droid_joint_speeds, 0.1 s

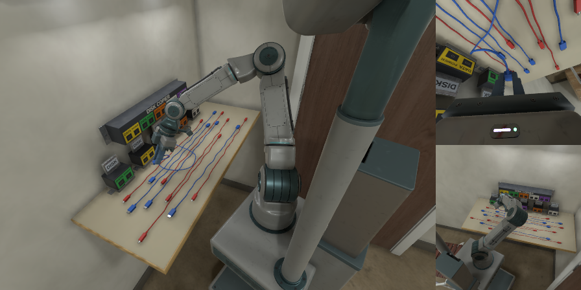R joints 56 40 81 120 -27 34 -34, 505 142 124, 18 47 -86, -94 35 0, 16. Torso joints 472. Base. Camera -93 442 676, 52 -58 -62, -77 -64 -4

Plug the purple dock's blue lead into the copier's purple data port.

[0.51, -0.02, 0.06, -0.11, 0.10, 0.11, -0.10, 1.00, 0.003, 0.000, 0.000, 0.00]
